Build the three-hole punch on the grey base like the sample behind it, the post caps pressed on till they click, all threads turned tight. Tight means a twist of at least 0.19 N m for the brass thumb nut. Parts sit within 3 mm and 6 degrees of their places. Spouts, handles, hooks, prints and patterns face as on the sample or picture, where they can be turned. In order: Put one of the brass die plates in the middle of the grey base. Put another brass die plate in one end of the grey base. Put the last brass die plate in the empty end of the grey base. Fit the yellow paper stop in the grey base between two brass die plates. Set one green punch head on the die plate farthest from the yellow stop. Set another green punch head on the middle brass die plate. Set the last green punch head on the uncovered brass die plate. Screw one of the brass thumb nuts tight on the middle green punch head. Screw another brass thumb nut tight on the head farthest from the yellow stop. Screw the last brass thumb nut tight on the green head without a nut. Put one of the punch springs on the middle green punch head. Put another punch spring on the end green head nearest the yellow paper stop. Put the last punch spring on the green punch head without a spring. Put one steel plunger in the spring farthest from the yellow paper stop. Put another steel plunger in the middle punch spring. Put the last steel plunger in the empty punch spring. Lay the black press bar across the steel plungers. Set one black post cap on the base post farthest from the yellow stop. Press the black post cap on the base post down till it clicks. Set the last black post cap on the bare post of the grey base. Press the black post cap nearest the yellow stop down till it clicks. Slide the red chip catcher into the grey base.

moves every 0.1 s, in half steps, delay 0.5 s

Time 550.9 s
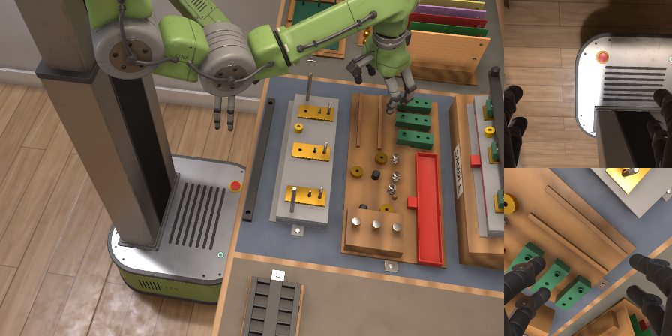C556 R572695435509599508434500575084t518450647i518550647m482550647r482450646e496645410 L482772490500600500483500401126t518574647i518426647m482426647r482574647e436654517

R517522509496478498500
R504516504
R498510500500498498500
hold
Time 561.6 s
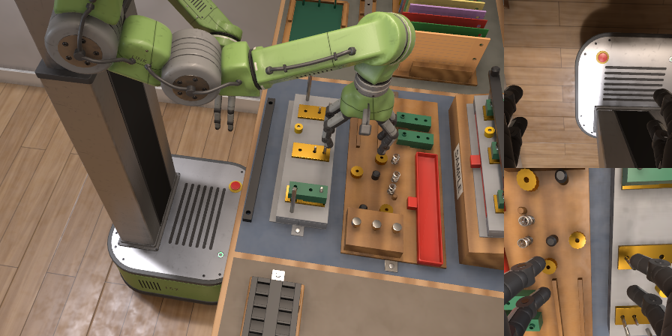C556 R554695404500600499402500518085t518450646i518551647m482550647r482451647e479644400 L482772490500600500483500401126t518574647i518426647m482426647r482574647e436654518

R577520559
R569522554
R554522541
R536522527502502496500
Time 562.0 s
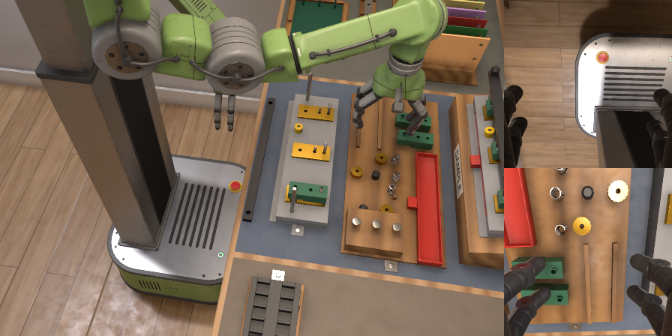C556 R571697417500600499402500519085t518450646i518551647m482550647r482450647e496642406 L482772490500600500483500401126t518574647i518426647m482426647r482574647e437653517

R519520512
R506516503
R500510500
R498504498
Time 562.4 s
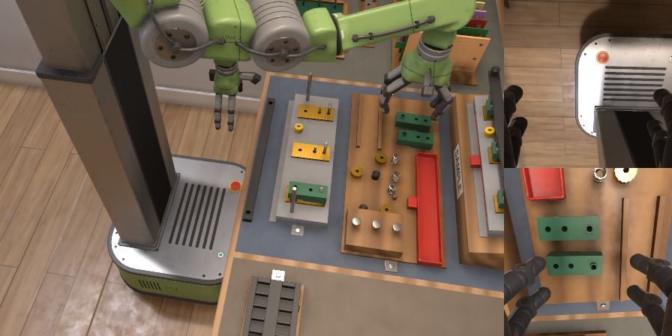C556 R586701429499600499402499519085t518450646i518551647m482550647r482450647e511635412 L482772490500600500483500401126t518574647i518426647m482426647r482574647e437654517

R498500498500500500500
hold
hold
R496512496
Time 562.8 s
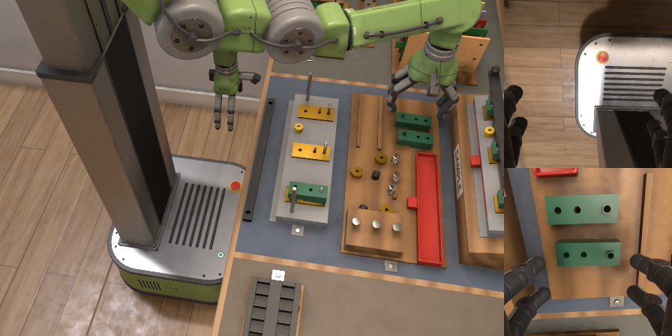C556 R589705431500600500402500520085t518450646i518551647m482550647r482450647e514635413 L482772490500600500483500401126t518574647i518426647m482426647r482574647e436654517

R496524496
R496530496502502500500
R498522498
R498512498
